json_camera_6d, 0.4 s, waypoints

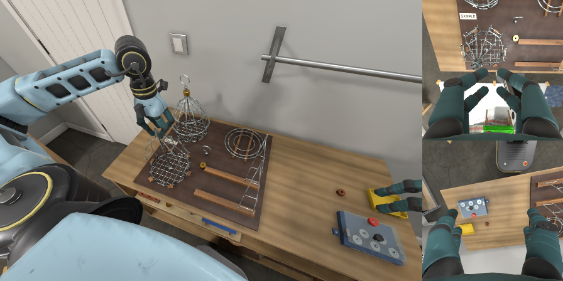R 404 144 290, 0 64 77, -87 -38 32, 112, tips 19 -66 131, 19 66 131, -19 66 131, -19 -66 131. L -166 -35 497, 0 64 77, 94 26 -21, 14, tips 19 15 131, 19 -15 131, -19 -15 131, -19 15 131. Base. Head 30 50. Camera 664, 0 -64 -77
{"right": {"position": [0.404, 0.144, 0.290], "rotation": [-0.499, 0.664, -0.557, -0.867, -0.382, 0.321], "gripper": 0.112, "thumb": [0.019, -0.066, 0.131], "index": [0.019, 0.066, 0.131], "middle": [-0.019, 0.066, 0.131], "ring": [-0.019, -0.066, 0.131]}, "left": {"position": [-0.166, -0.035, 0.497], "rotation": [0.336, -0.721, 0.606, 0.942, 0.260, -0.213], "gripper": 0.014, "thumb": [0.019, 0.015, 0.131], "index": [0.019, -0.015, 0.131], "middle": [-0.019, -0.015, 0.131], "ring": [-0.019, 0.015, 0.131]}, "base": [0.000, 0.000, 0.000], "head": [0.523, 0.873]}

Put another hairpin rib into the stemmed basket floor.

{"right": {"position": [0.405, 0.144, 0.291], "rotation": [-0.499, 0.663, -0.558, -0.866, -0.383, 0.320], "gripper": 0.112, "thumb": [0.019, -0.066, 0.131], "index": [0.019, 0.066, 0.131], "middle": [-0.019, 0.066, 0.131], "ring": [-0.019, -0.066, 0.131]}, "left": {"position": [-0.068, -0.026, 0.466], "rotation": [-0.100, -0.761, 0.641, 0.995, -0.071, 0.072], "gripper": 0.014, "thumb": [0.019, 0.015, 0.131], "index": [0.019, -0.016, 0.131], "middle": [-0.019, -0.014, 0.131], "ring": [-0.019, 0.015, 0.131]}, "base": [0.000, 0.000, 0.000], "head": [0.523, 0.873]}
